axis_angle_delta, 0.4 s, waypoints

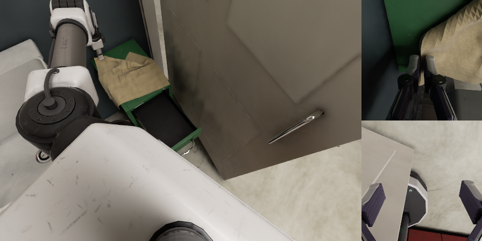R 563 -248 763, 0 0 -100, 0 -100 0, 96. L 395 797 663, -10 14 -98, -34 -93 -10, 6. Camera 102 37 1421, 30 23 -93, 60 -80 0

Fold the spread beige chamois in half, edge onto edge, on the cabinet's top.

right position: 0.0 0.0 0.0; rotation: 0.65 -0.76 -0.07 0.1
left position: 0.2 0.4 0.8; rotation: 0.20 -0.87 -0.45 4.0; gripper: 3.2
